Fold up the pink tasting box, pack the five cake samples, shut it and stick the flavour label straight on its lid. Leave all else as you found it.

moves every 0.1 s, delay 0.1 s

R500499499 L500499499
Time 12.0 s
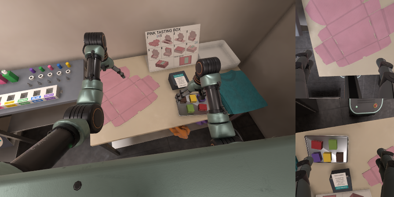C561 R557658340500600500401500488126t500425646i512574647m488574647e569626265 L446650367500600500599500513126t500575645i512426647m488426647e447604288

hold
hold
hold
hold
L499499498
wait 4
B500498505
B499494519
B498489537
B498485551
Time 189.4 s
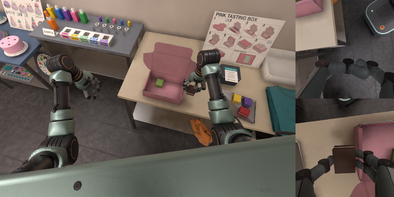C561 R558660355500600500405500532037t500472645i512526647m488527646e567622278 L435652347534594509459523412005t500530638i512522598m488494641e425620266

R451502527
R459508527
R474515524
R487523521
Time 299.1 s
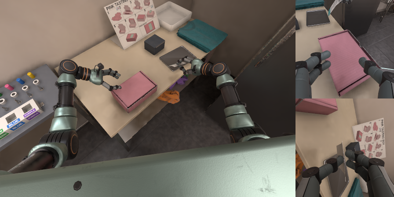C561 R543647387436546562482413547003t500490644i512509646m488510647e585620272 L460647359580557519523499403056t500537646i512464647m488464647e425618269

R448499479502491501500t500500501 L515499505502496493500t500495500i500505500m500505500
R449498479502491501500 L505498501t500495500i500505500m500506500
R449498479502491501500 L500498499501500500500t500495500i500506500m500506500
R449499479501491501500t500501500 L499499499t500495500i500506500m500506500
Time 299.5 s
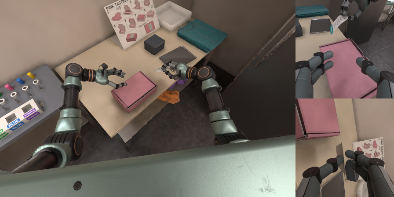C561 R521647378428544554477412541003t500489645i512509646m488510647e573625268 L465647362583550524528499404045t500532646i512469647m488469647e428619269

R448499479501490501500 Lt500494500i500506500m500506500
R449499479501490500500 Lt500494500i500506500m500506500
R450500479502491500500 Lt500494500i500506500m500506500
R453501480502492501500 Lt500494500i500506500m500506500
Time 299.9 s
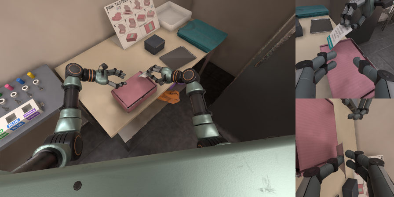C561 R499647370421542545473411536002t500490645i512509646m488510647e557627265 L465647361583550524528500404032t500525646i512476647m488476647e428619268

R465506484501493501500 Lt500494500i500506500m500506500
R478511488 Lt500494500i500506500m500506500
R492516491500498500500t500500499 Lt500494500i500506500m500506500
R502519493 Lt500494500i500506500m500506500
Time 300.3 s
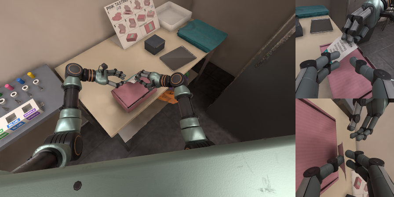C561 R486651364418541539471410533002t500490645i512509646m488510647e546627262 L465647362583550524528500404018t500518646i512483647m488483647e429619269

R507519493499499499500 Lt500494500i500506500m500506500
R509518491497500498500 Lt500494500i500506500m500506500
R509516489496500497500 Lt500494500i500506500m500506500
R508513490497500497500 Lt500494500i500506500m500506500
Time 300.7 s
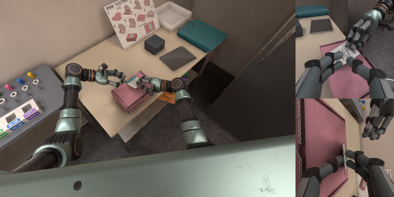C561 R488659361418544537469412535002t500490644i512509646m488510647e547628260 L465647362583550524528500404004t500511646i512490647m488490647e428619268

R506506493498500498500 Lt500497499i500503499m500503499
R503502497 Lt500488494i500510495m500510495
Rt500500501 Lt500479488i500517491m500518491
Lt500474483i500522488m500522488
